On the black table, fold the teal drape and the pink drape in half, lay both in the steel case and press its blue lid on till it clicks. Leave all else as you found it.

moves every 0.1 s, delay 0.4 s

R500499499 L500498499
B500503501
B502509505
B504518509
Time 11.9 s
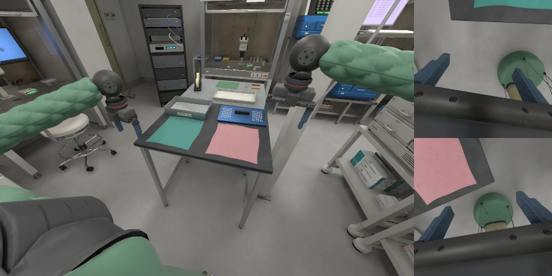C540 R568572358500600500590500456110e666533281 L416597373500600500590500456110e320574297

B505527513
R499499500 B506536517
B507542521
B508547523
R500498498 L501498498 B508550525
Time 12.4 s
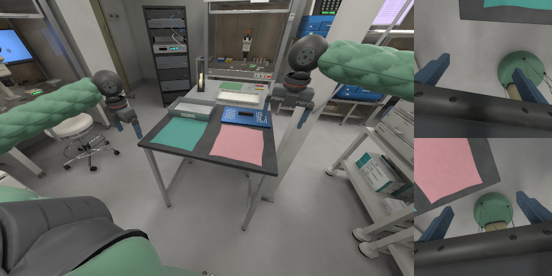C540 R567572358500600500590500456110e666533280 L415596373500600500590500456110e321574298

B508551526
B508550525
B508549525
B508545523
B507540520
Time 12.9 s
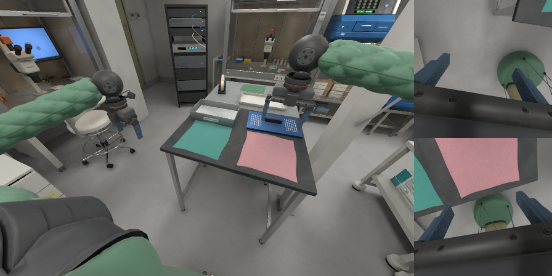C540 R567572358500600500590500456110e669533278 L416597372500600500590500456110e323574297

B505531515
B504524512
B503514507
hold
hold
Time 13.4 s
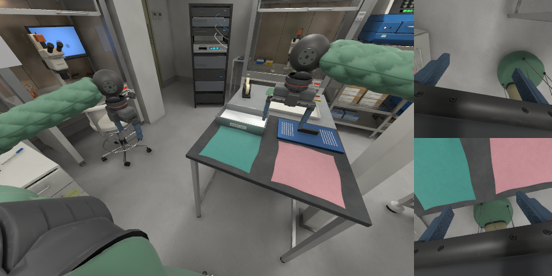C540 R568572357500600500590500456110e669533278 L416597372500600500590500456110e323574297

hold
hold
hold
hold
hold
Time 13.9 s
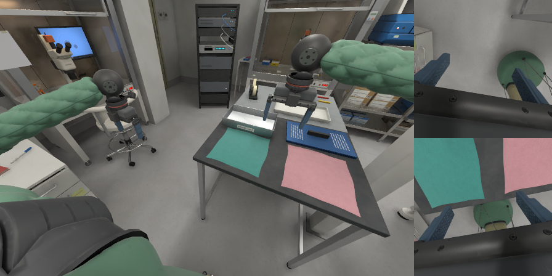C540 R568572357500600500590500456110e667533280 L416596372500600500590500456110e320574298

hold
L506500502e503498510
L513504506e506498518
L522508512
L530511516
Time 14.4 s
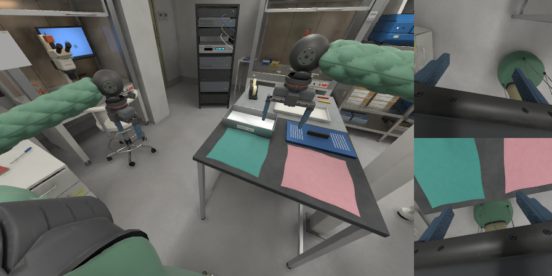C540 R568572358500600500590500456110e666533281 L416597372500600500590500456110e320574297

L534512517e514473540
L533511517
L525507513
L516504507
L507501503
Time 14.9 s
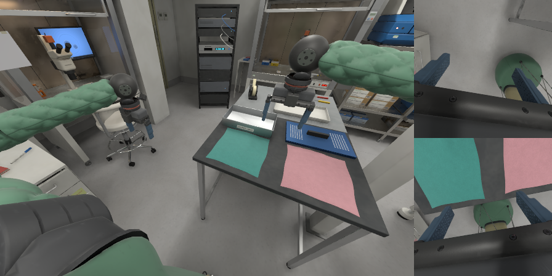C540 R568573358500600500590500456110e666534281 L427602379500600499590500456110e323569307

hold
hold
L501498498
hold
hold
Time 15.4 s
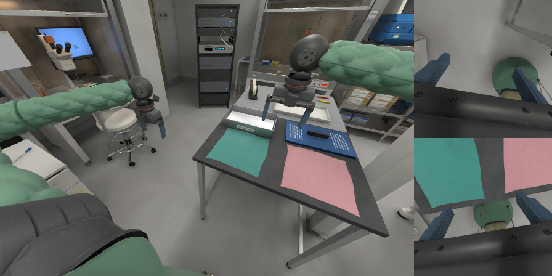C540 R567573357500600500590500456110e666533281 L436606384500600500590500456110e328559320

Le502500503
hold
hold
Re499502503 L500498499e502501504
Le503503504
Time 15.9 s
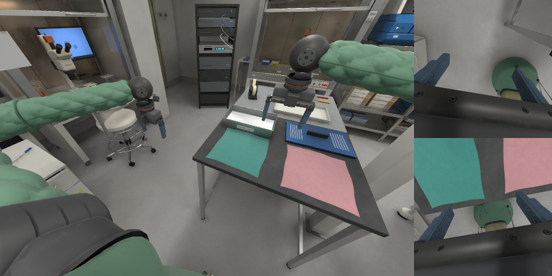C540 R567573357500600500590500456110e666533281 L436606384500600500590500456110e328559320

hold
R500499499 Le503502504
hold
Le501500503
Le501501503
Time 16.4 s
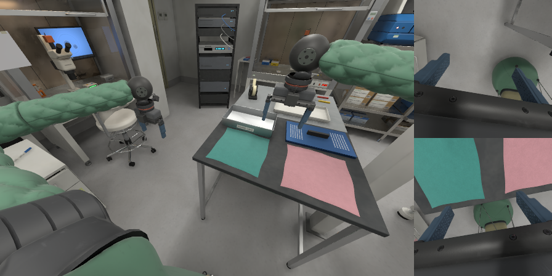C540 R567572357500600500590500456110e666533281 L436605384500600500590500456110e328562320

Le501502503
Le501501503
Le501502503
Le504504505
Le503507504
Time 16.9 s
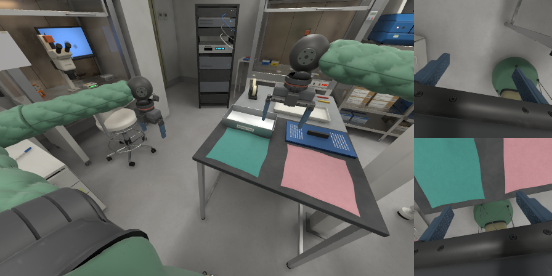C540 R567572357500600500590500456110e666533281 L436605384500600500590500456110e329566320

Le504510504
Le503511503
Le505514504
Le506518504
Le509522505
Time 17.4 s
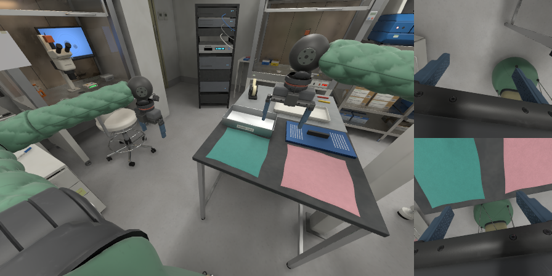C540 R567572357500600500590500456110e666533281 L436605384500600500590500456110e330572321

Le509526504
Le512529505
Le513530505
Le514529505
Le511522504
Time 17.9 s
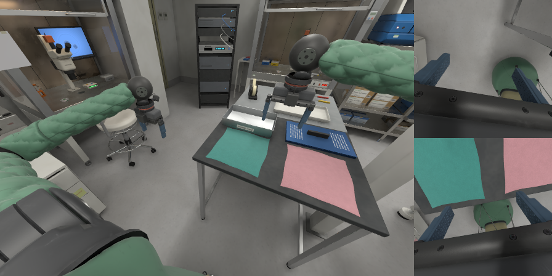C540 R567572357500600500590500456110e666533281 L436605384500600500590500456110e333586322

hold
hold
hold
hold
L501499500
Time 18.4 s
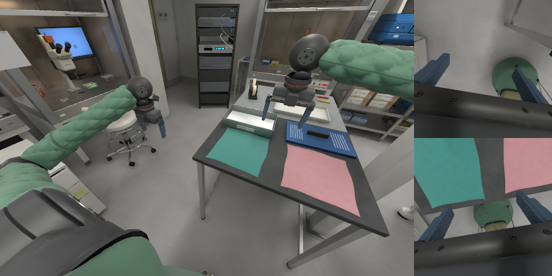C540 R567572357500600500590500456110e666533281 L436605384500600500590500456110e339601323

L503500501
L504500501500500499500
L504500501499500499500e505505505
L505501502499500499500
L507501503499500498500
L508501503
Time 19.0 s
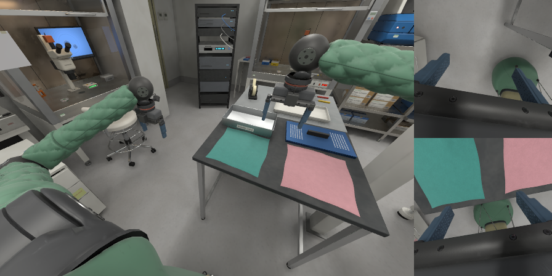C540 R567572357500600500590500456110e666533281 L437606385500600500590500456110e340601323

L509502504499500498500
L510503505499500498500
L511503506499500498500
L513503506499500498500e510504512
L514503507499501498500e511503513
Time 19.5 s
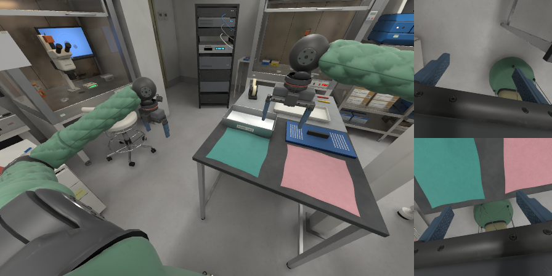C540 R567572357500600500590500456110e666533281 L441607387503600498590496456110e342603326

L514503507499501498500e512504513
L516503507499500497500e513505513
L517503508498500497500e513505514
L519503509e514504516
L520503509499501498500e516504517
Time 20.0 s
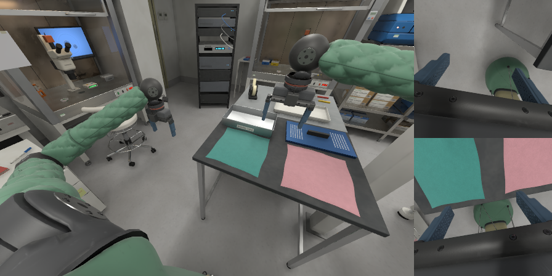C540 R567572357500600500590500456110e666533281 L447610391507600495589492455110e346604331

L521503509499501498500e516504517
L521503508499501498500e517503517
L522502509499501498500e517502517
L522501509499501498500e518500518
L523501510499500498500e519499519
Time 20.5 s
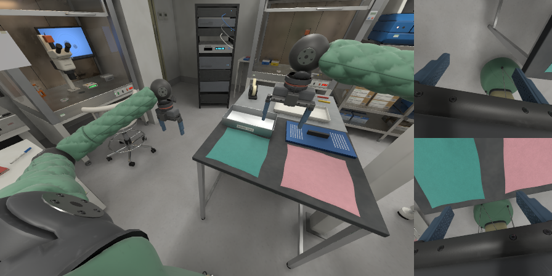C540 R567572357500600500590500456110e666533280 L457612396511599492588487455110e352605338

L525501510499500498500e520498520
L524500509499501499500e519497519
L524500509e520495520
L523500510500501499500e520495519
L523499510500501499500e520494519
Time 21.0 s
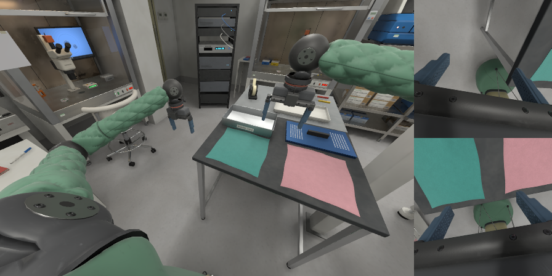C540 R567572357500600500590500456110e666533280 L470614402514598489587483454110e360604347

L524498510500501500500e519492519
L523498509e520490519
L522497510e520490518
L521497509500500501500e520489518
L521496510501500501500e520487518
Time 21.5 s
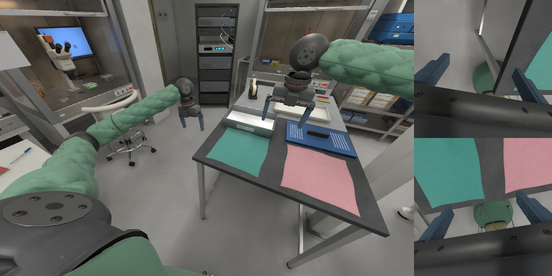C540 R567572357500600500590500456110e666533280 L483615408514598487586481453110e368600357

L519496510501500501500e518487516
L518495510501500501500e517486515
L517495509502500501500e518485515
L516495510502500502500e517485514
L515494510502500502500e518484514
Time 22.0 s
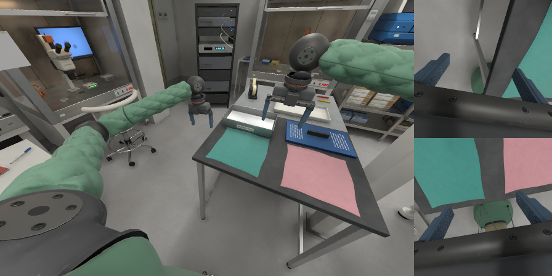C540 R567572357500600500590500456110e665533280 L494615414512598487586483452110e377592366

L513494510502500502500e515484512
L512494510502499502500e516484512
L510493510502499502500e516485511
L509493509502499502500e513485509
L508493509502499502500e514485509
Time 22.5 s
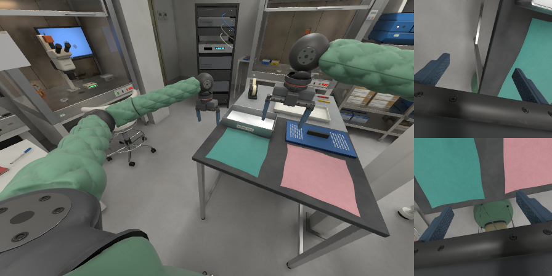C540 R567572357500600500590500456110e665533280 L503613420509599490587487452110e385583373

L507493509502499502500e513487508
L507493509502499501500e513485508
L506493508502499501500e512486507
L504493508502499502500e511488506
L503493507502499502500e512490506
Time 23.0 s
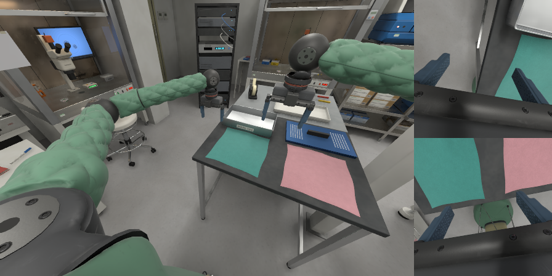C540 R567572357500600500590500456110e665533280 L508611426505600493588492453110e390573378

L503493507502499501500e510491505
L502494506502499501500e510490505
L502494505e509493504
L502495504501500501500e509494504
L501496503502500501500e509495504
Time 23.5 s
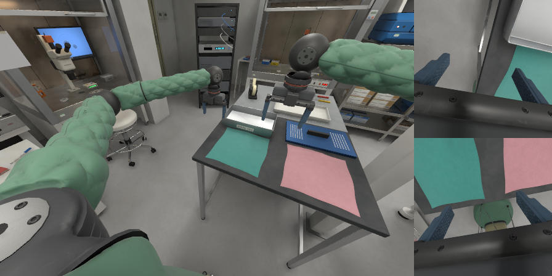C540 R567572357500600500590500456110e665533280 L510608431502600496589496454110e394564380

L501496502501499501500e507498503
L501495501
hold
L500497500501500500500
L500498499
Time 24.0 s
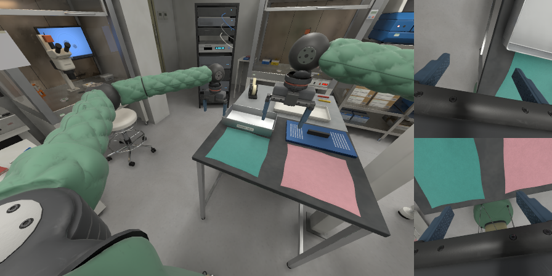C540 R567572357500600500590500456110e665533280 L511605434501600499589499455110e396559381

hold
hold
hold
hold
hold
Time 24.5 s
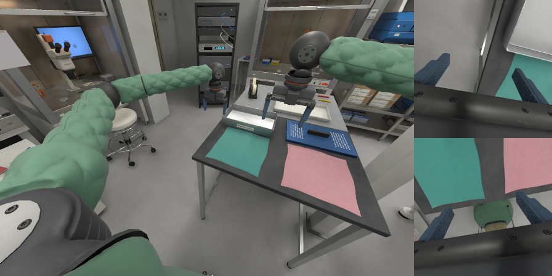C540 R567571357500600500590500456110e665532280 L511605435500600500590500456110e396557382

L500496498
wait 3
R499501498500498500500 L500499495500503500500
R498504497500494500500 L500499490500506500500
R497509495500490500500 L499500483500510500500
R495514493500486500500 L499501476500515500500
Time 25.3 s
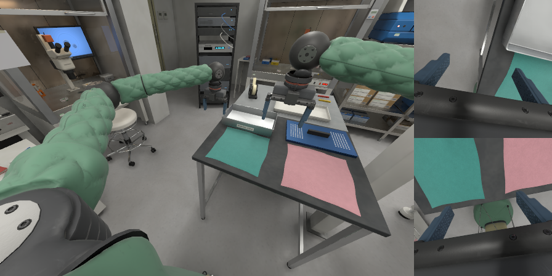C540 R567571357500600500590500456110e665532280 L511604434500600500590500456110e396557382

R493519492500480500500e500516505 L498501469500521500500
R492522491501476500500e499516505 L497502463500525500500
R492524490501475500500e500519504 L497502460500526500500
R491526490500474501500e500522504 L496502458500528500500
R491525491500473501500 L497500458500528500500
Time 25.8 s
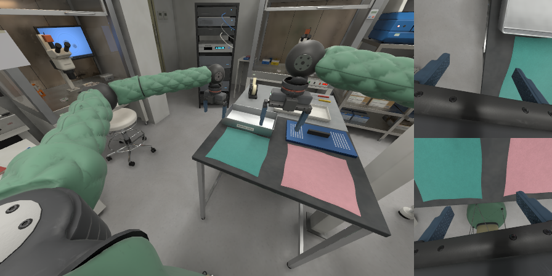C540 R565577355500600500596500473110e665536281 L510605426500600500579499439110e393558380

R491525490500473500500 L497500459500528500500
R491526490500474500500 L497500459500528500500
R490526490500474500479 L497501458500528500479
R491525490500474500500 L497505459500527501500
R491525490500473500460e497517503 L497508458499528501460e498503499
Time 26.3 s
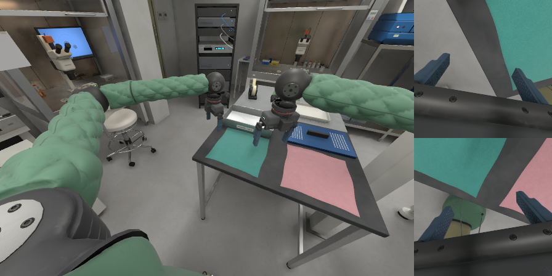C540 R560592351500600500598500522110e666545282 L508608405500600500539500408110e386559377

R491524490500475500461e497514504 L497510460499527500461
R491523490501476500462 L497511462500525500462
R492520492501479500500 L497511466500522500500
R495516494500483500500 L498508473499518500500
R496511495500488500500 L499505481499512500500
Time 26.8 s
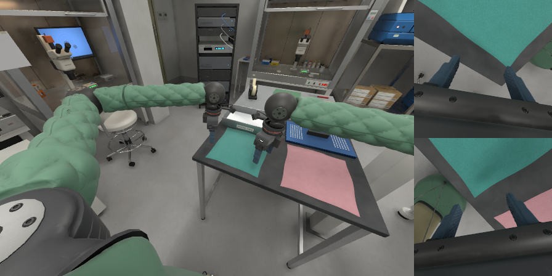C540 R555607346500600500574500567067e665554284 L507611383500600500486500401068e381560375

R498505497500493500500 L500503488500507500500
R499501498500497500500 L500501494
L500499497500501500500
R500499498
hold
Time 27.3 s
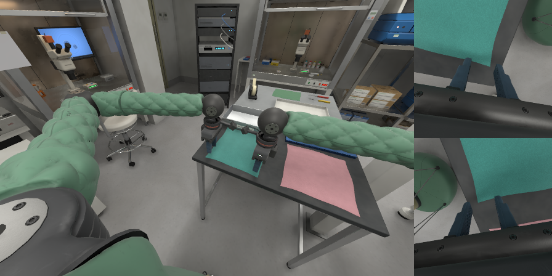C540 R551616343500600500549500587040e663560286 L505616368500600500454500411040e380563374

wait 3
R500497498
hold
hold
R501499499
hold
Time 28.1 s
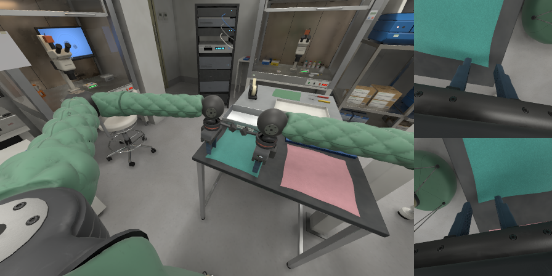C540 R551617342500600500548500588040e663561286 L505617367500600500452500412040e380563374

R500502500 L500502499
R500506501 L500506500
R500512501 L499511501
R500518502500499500500 L499517501
R500520502 L499519501500499500500
R501516501 L500516500
R501511500 L500510499
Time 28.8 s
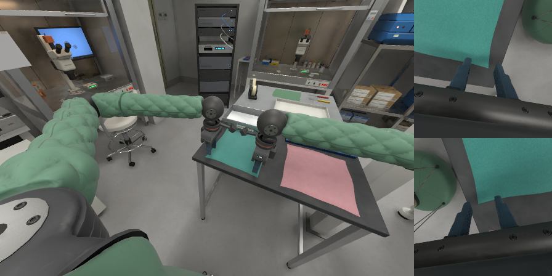C540 R551618343500600500548500588040e663561286 L505618368500600500452500412040e380564374

R500507499 L500507499
R500504499 L500504499
Le504499502
Re499502501
R500502499499500501490 L500502499499500501489
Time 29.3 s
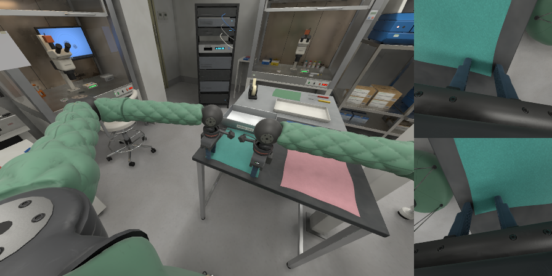C540 R551627344500600500547500588040e662567286 L505627368500600500453500412040e379567373

hold
hold
hold
R499503497500500500497
hold
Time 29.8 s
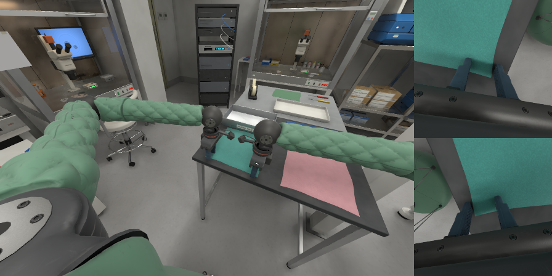C540 R551628345500600500547499588040e662567287 L505628369500600500453500412040e379566374

R499502497499500501490 L500502498499500500490
hold
hold
hold
R499502496499500501490 L499502497499500501490
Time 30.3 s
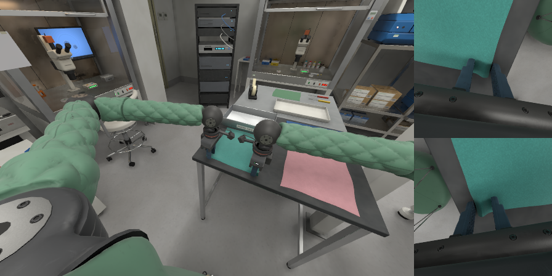C540 R551628345501600501547498588028e662566287 L505628369500600501453501412030e379566373

hold
L499502497499500501497
hold
R499503497499500501495
R499503497499500501495
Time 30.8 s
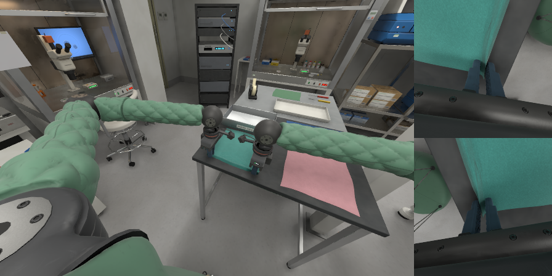C540 R551627345501600501547499588010e662566286 L505628369501600501453501412012e379566373

hold
hold
hold
L500502497499500500495
hold
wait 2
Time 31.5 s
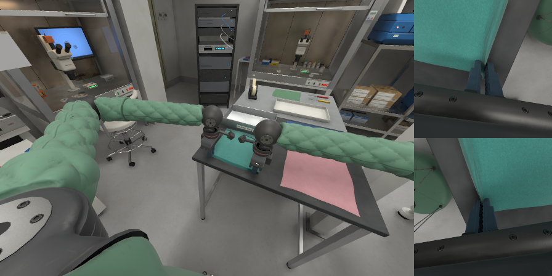C540 R551627344500600501547499588003e662567287 L505628369500600501453501412009e379566373

hold
hold
hold
L500502498499500501490
hold
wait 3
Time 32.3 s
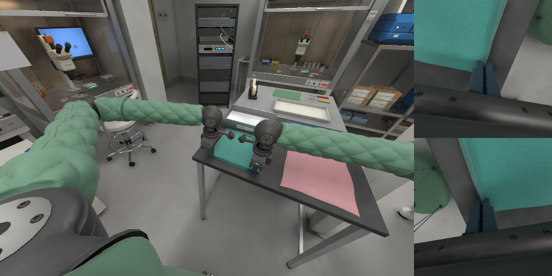C540 R551627344500600501547499588003e663567287 L505628369500600501453501412003e379566373

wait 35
R501498500 L501497500
R503491503 L503491503
R506481509 L506481509
R508472514 L508472514
R512468520 L512468520
R516469526e497483504 L516469526
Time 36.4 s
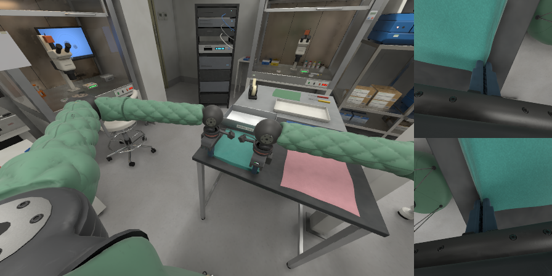C540 R551627345500600500547500588002e663566286 L505627369500600500453500412002e380566373

R518475532e498485504 L518474532
R520482536 L520482536e524495512
R521492539 L521492539e526499512
R522499540 L523499540e528502512
R521513536 L521512536e524508510
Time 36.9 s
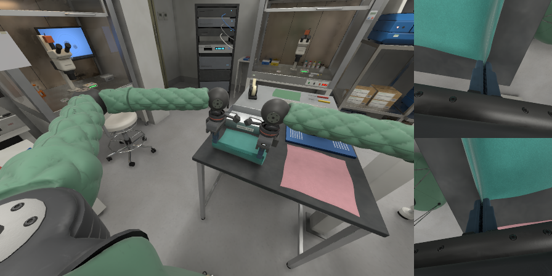C540 R557614354500600500547500588002e663559287 L510614379500600499453499412002e385562377

R519518535 L519518535e524510509
R517522531 L517522531e523513508
R516525527 L515525528e522515507
R513522522 L513522522e520511506
R510518517 L511518517
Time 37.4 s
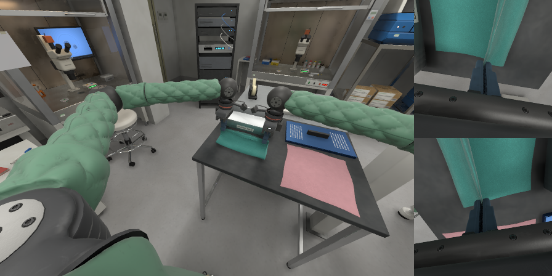C540 R569613377499600499547501588002e660556289 L523613402500600499453499412002e397561382

R507512511 L507512511
R504507506501500499507 L504507506501500500510
R502502503 L502502502501500500507
R501499501500500500518 L501499500500500500520
R501498500 L501498500
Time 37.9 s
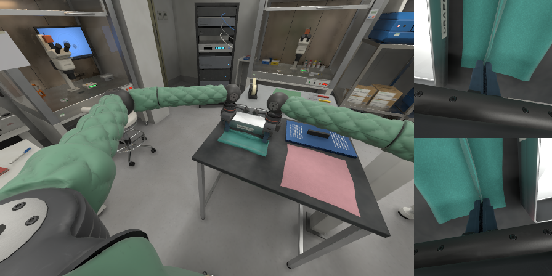C540 R576625390499600500547501588002e657562293 L530625415500600499453499412002e406565385

R501497501 L502497501
R503496504 L503496504
R504495506500500500496 L504495506500500500496
R505497507 L505497507
R505500507500500500492 L505499508501500500492
